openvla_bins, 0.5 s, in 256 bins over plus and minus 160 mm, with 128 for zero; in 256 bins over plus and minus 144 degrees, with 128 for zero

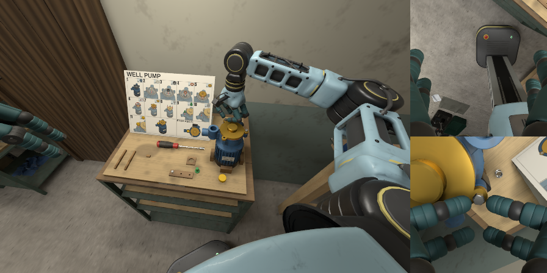R 92 -68 570, 0 66 75, -67 -55 49, 12, tips 19 -14 109, 19 14 109, -19 12 108, -19 -12 108. L -305 30 222, 0 66 75, 91 -31 27, 112, tips 19 66 131, 19 -66 131, -19 -66 131, -19 66 131. Base. Head -24 49. Camera 1393, 0 -66 -75

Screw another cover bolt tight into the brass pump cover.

114 127 129 128 95 90 29 128 128 128 128 128 128 128 128 128 128 128 128 128 128 128 128 128 128 255 128 128 128 128 128 128 128 128 128 128 128 128 128 128 128 128 128
